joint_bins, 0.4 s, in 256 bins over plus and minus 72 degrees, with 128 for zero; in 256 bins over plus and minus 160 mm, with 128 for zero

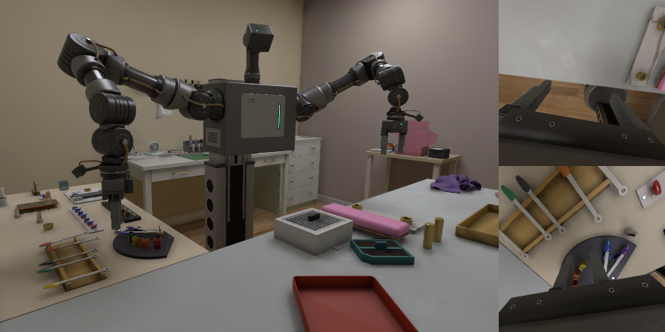R joints -1 111 -31 118 -51 4 42, 291 -593 74, 2 -2 -100, -95 30 -2, 28. L joints -36 129 34 119 -67 22 146, 432 419 211, 0 0 -100, 0 -100 0, 110. Torso joints 670. Base. Camera 1108 -758 365, -80 57 -18, 58 82 2

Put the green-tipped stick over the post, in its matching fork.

95 128 153 86 129 152 74 66 128 128 128 128 128 128 128 255 128 128 128 128
